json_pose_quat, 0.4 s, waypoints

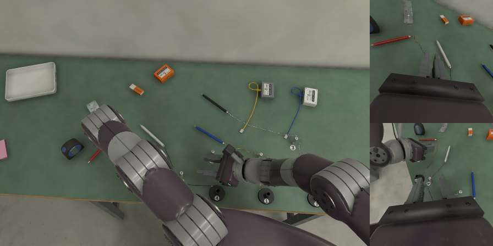R 274 227 1009, 0 82 -58, 100 0 0, 40. L 281 449 925, 66 55 -52, 64 -77 0, 12. Camera -10 176 1922, 40 15 -90, 33 -94 -2
{"right": {"position": [0.274, 0.227, 1.009], "rotation": [0.326, -0.630, -0.626, -0.324], "gripper": 0.040}, "left": {"position": [0.281, 0.449, 0.925], "rotation": [0.167, -0.819, -0.294, -0.463], "gripper": 0.012}}

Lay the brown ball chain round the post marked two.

{"right": {"position": [0.274, 0.227, 1.008]}, "left": {"position": [0.288, 0.455, 0.870], "rotation": [0.167, -0.820, -0.295, -0.462]}}
